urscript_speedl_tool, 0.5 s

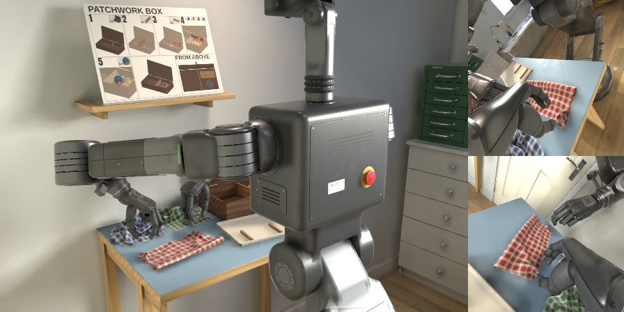R -127 529 1256, 0 100 0, -74 0 -67, 30, tips 15 25 124, 24 69 126, 6 69 125, -10 40 66, -21 39 60. L -271 529 1116, 0 100 0, -100 0 -5, 30, tips 15 -24 125, 24 -69 125, 6 -69 125, -10 -41 66, -21 -39 60. Base. Camera 604, 0 26 97, 100 2 0

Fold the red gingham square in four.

speedl(in_tool([0.000, 0.000, 0.000, 0.00, 0.00, 0.00]), a=5) # right
rq_move(167) # right
set_thumb([0.000, -0.004, 0.000]) # right
set_index([0.000, 0.002, 0.000]) # right
set_middle([0.000, 0.004, 0.000]) # right
set_ring([0.000, 0.000, 0.000]) # right
set_little([0.000, 0.000, 0.000]) # right
speedl(in_tool([0.004, -0.008, -0.001, 0.00, 0.00, -0.06]), a=5) # left
rq_move(198) # left
set_thumb([0.000, -0.007, 0.000]) # left
set_index([0.000, 0.004, 0.000]) # left
set_middle([0.000, 0.007, 0.000]) # left
set_ring([0.000, 0.000, 0.003]) # left
set_little([0.000, 0.000, 0.000]) # left
set_base([0.000, 0.000, 0.000])
